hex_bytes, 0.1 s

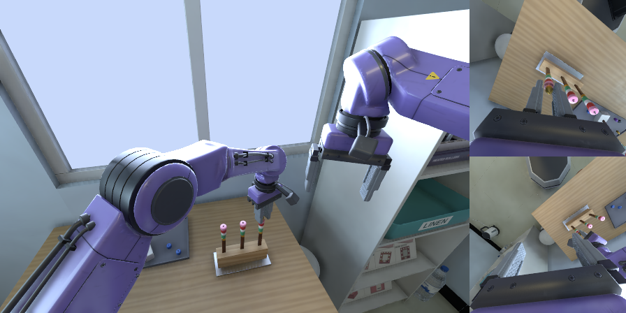R 201 251 301, 0 100 0, -97 0 25, 94. L 90 484 441, 0 100 0, -83 0 -55, 22. Base. Camera 699, 0 51 86, 100 0 0

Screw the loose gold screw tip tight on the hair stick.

800800800800800800000800800800800800800C41800800800
